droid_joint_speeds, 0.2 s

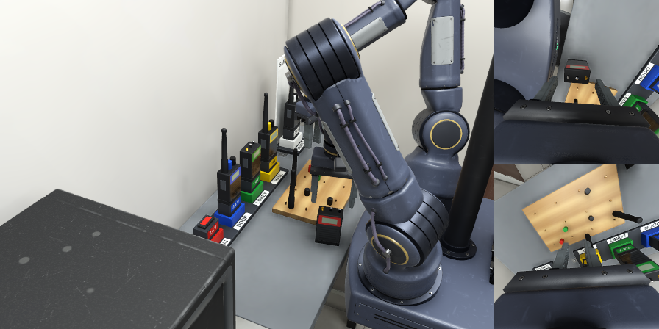R joints -17 14 -5 119 -23 54 46, 363 -176 152, 0 0 -100, 31 95 0, 30. L joints -15 29 41 129 -39 53 9, 242 14 121, 0 0 -100, 97 23 0, 74. Torso joints 540. Base. Camera 17 915 763, 38 -77 -52, -89 -45 1

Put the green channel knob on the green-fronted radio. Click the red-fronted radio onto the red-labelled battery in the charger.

[0.35, 0.19, -0.15, 0.38, -0.21, -0.68, -0.57, 0.73, 0.00, 0.01, -0.01, 0.01, -0.02, -0.02, 0.01, 0.33, 0.000, 0.000, 0.000, 0.00]
